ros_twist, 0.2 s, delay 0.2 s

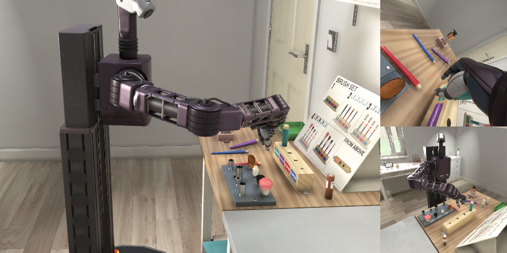R 518 -75 74, 16 15 -98, -30 95 10, 15, tips 12 20 105, 12 59 105, 5 36 62, -8 34 55, -18 33 50. Base. Camera 351 -1564 637, -5 95 -32, 100 6 1

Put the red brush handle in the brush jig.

twist: {linear: {x: -0.031, y: -0.013, z: -0.035}, angular: {x: -0.30, y: 0.61, z: -0.17}}
gripper: {position: 0.015}
thumb: {thumb_x: 0.000, thumb_y: 0.000, thumb_z: 0.000}
index: {index_x: 0.000, index_y: 0.000, index_z: 0.000}
middle: {middle_x: 0.000, middle_y: 0.000, middle_z: 0.000}
ring: {ring_x: 0.000, ring_y: 0.000, ring_z: 0.000}
little: {little_x: 0.000, little_y: 0.000, little_z: 0.000}
cmd_vel: {linear: {x: 0.000, y: 0.000}, angular: {z: 0.00}}
